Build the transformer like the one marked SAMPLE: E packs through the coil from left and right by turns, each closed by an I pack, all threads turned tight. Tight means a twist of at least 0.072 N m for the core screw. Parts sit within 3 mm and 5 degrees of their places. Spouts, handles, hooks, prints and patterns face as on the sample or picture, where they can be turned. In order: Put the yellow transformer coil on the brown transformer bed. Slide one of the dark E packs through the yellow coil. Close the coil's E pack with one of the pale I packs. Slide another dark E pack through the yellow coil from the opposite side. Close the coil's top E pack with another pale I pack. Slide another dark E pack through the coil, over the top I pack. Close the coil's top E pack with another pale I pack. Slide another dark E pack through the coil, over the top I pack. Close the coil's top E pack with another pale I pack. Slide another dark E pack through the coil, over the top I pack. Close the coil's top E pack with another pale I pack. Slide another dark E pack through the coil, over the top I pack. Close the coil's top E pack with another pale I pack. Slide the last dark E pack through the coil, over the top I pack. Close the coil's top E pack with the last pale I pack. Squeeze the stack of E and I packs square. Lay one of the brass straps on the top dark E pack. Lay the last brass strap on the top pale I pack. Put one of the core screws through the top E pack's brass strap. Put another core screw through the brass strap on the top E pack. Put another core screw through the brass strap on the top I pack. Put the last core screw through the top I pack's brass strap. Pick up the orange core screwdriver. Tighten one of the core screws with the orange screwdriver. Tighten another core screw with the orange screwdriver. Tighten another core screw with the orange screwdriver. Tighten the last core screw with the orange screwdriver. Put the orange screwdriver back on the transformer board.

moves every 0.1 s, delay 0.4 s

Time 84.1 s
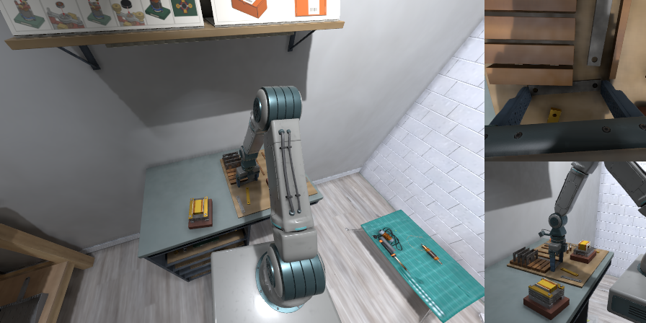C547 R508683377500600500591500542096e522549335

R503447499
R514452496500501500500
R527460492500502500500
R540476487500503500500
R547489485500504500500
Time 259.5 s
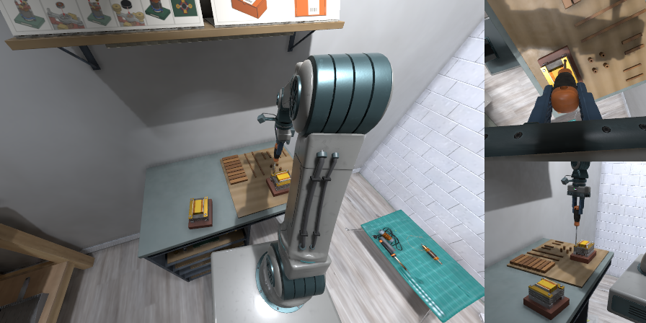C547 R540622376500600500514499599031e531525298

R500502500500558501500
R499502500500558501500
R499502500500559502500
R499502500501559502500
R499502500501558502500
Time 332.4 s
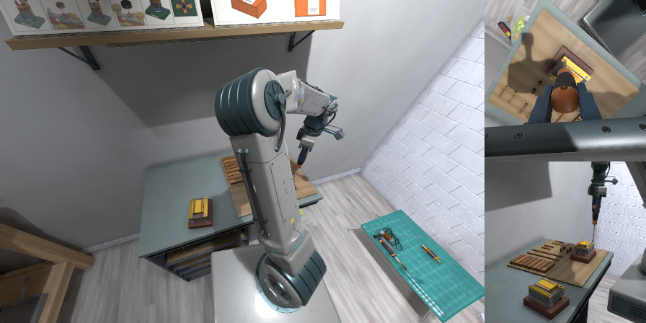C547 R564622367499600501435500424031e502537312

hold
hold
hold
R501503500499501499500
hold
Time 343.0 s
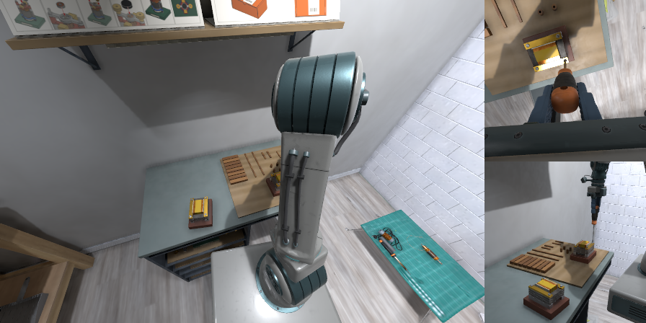C547 R564623367499600500600501501031e525526299

R500503500500559501500e478510513
R499503500500558500500
R499503500500558500500
R499503500500558500500
R500503500500559500500e471519520
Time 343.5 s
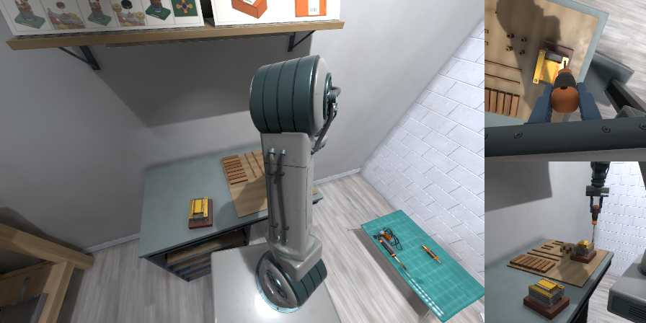C547 R564623367499600501556501417031e517528303

R499503501500559499500
R499503501500558499500
R499503500500558499500
R500503500500558500500
R500503500500547499500e479525520
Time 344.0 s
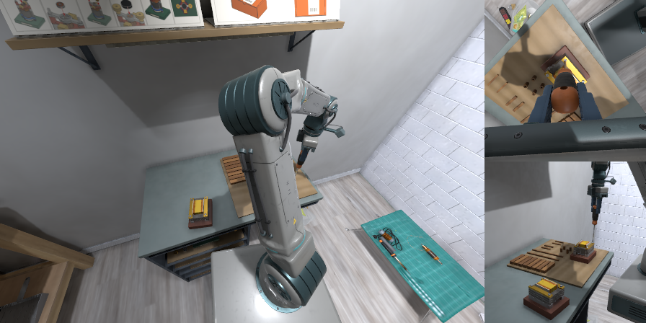C547 R564623367499600501451500413031e502537312

R500503500499525499500
R500503500499508499500
hold
hold
R500500500
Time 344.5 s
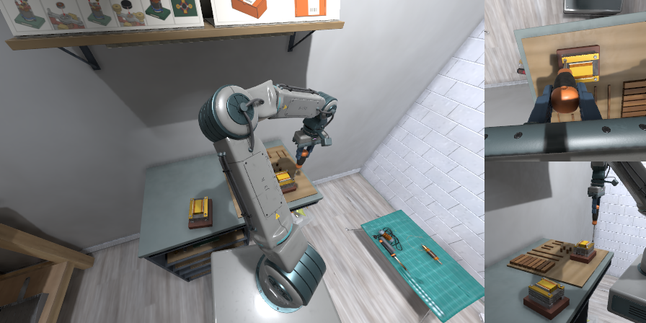C547 R564623367499600501402500483031e492547320

R501498500499497499500
R501497500499479500500
R501498499500458500500
R501499499500446500500
R500500499500443500500
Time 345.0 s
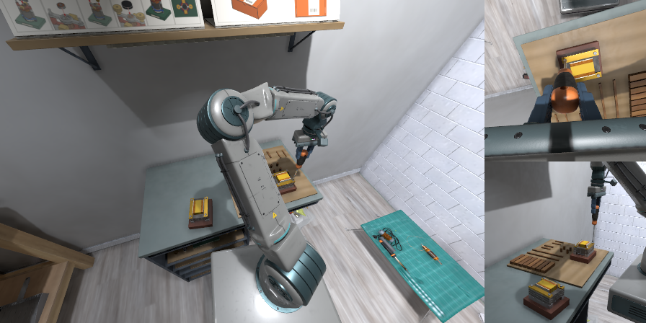C547 R564623367500600501401500485031e492547320

R500500500500443500500e525479480
R500499500500443501500
R500499500500443501500
R500499501500443500500
R500499500500443500500
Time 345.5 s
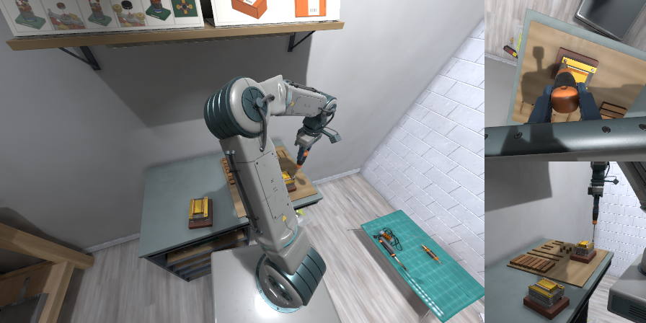C547 R564622367500600500432500426031e500538313

R499499500500443500500e521491489
R500499500500443501500
R500500501499444500500
R500500500500444500500
R500500500500443500500
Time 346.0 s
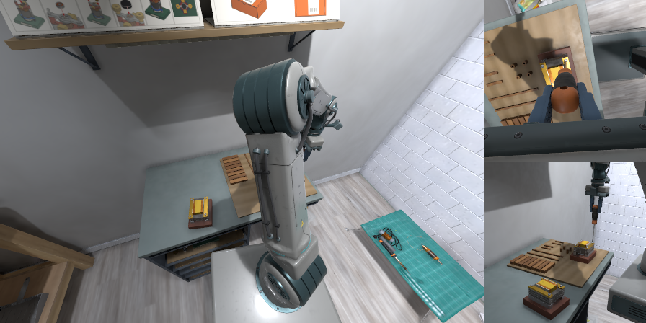C547 R564622367499600501525501403031e514529304

R500500499500443500500
R500499500500443500500e509498497
R500500500500443500500
R500500500499443500500
R500500500499443500500
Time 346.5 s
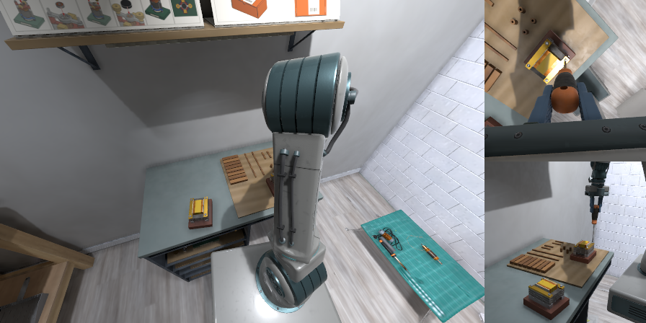C547 R564622367499600500597501478031e524526299

R500499500500443500500
R500500500500443500500
R500500499500443500500
R500500500500443500500
R500500500500446500500
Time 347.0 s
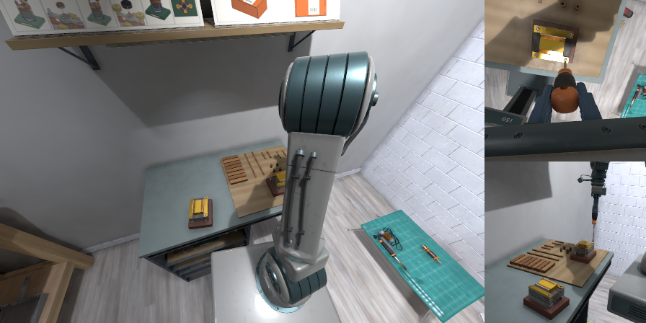C547 R564622367499600499572501569031e529525298

R500502500500465500500
R500504500500489500500
R500504500500520500500e494502505
R500502499500542500500
R500503500500555500500
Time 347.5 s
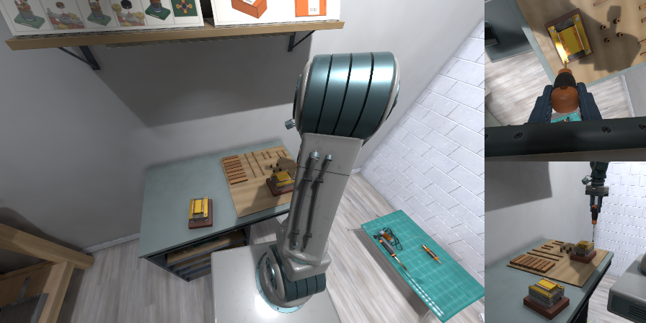C547 R564622367500600500492500600031e532524296

R500503500499558500500
R500503500499559500500
R500503500499558500500
R499503499500558500500
R500503499500558500500e488503506
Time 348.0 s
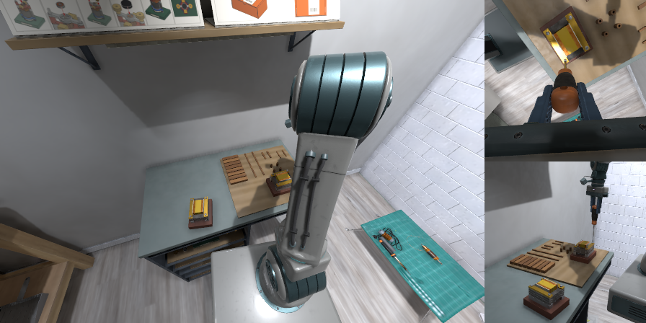C547 R564623367499600500536500593031e530525298

R499503500500559500500
R499503500499559500500
R499503500500558501500
R500503499500558501500e485505509
R499503500500558501500
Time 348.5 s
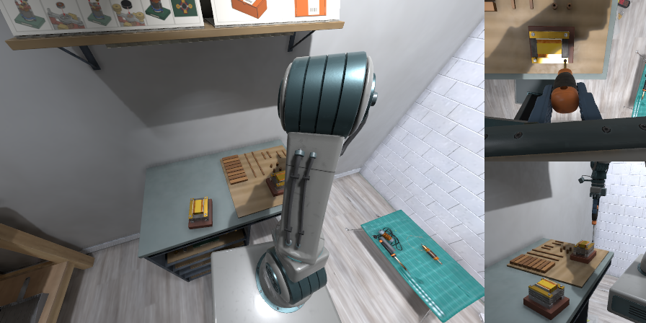C547 R564623367499600501598501521031e525526300

R499503500500559500500
R499503500500559500500e478510512
R499503500500559500500
R499503500500558500500
R499503500500558500500
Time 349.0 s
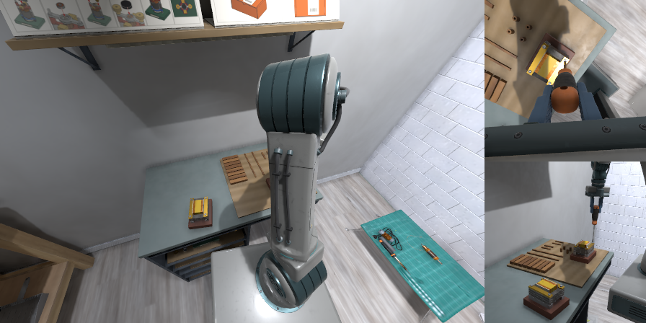C547 R564623367499600501571501430031e518528303

R500503500500558500500e471518519
R499503500500558500500
R499503501500558499500
R499503500500559499500
R500503500500559500500e473528523
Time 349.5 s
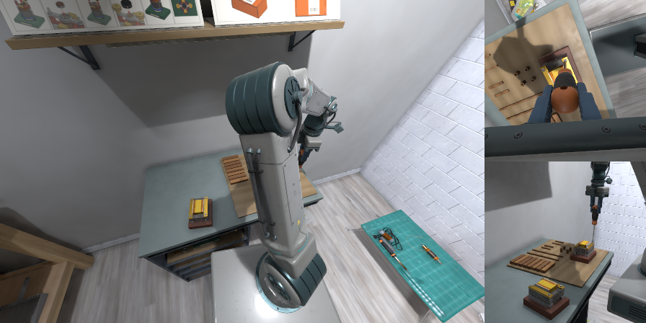C547 R564623367499600501489501401031e509532308

R500503500500555499500
R500503501499536499500
hold
hold
hold
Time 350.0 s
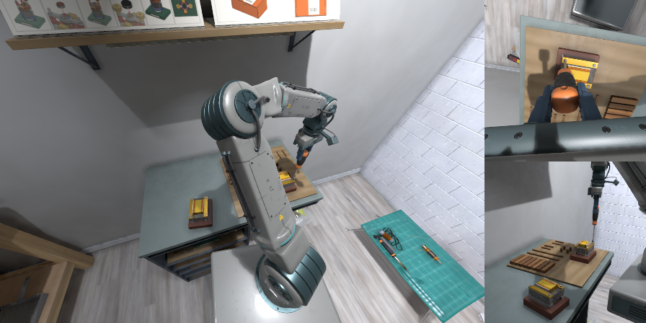C547 R564623367499600501411500455031e495543317

R500503500500501499500
hold
hold
R501500500
R501497500499497499500
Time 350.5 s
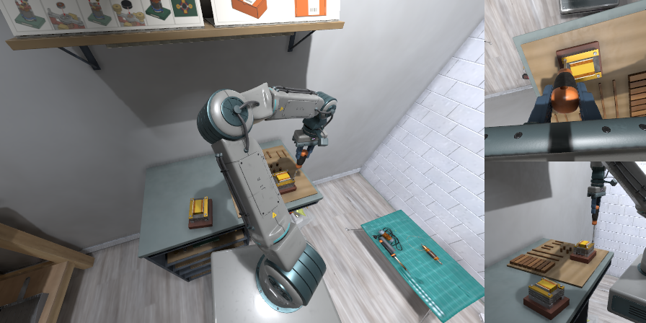C547 R564623368499600501401499484031e492547321

R500497500499479499500
R500498499500458499500
R500500499500446500500
R501500500500443501500
R501500501499443501500e526478482
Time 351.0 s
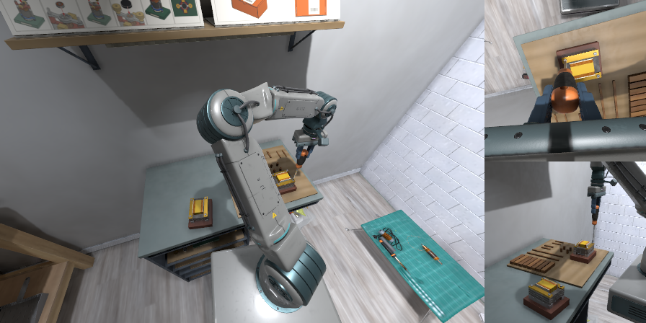C547 R564622367500600500402500481031e492547320

R500499500500443501500
R499499500500443500500
R500499500500443500500e525485484
R500499500500443501500
R500499500500443501500
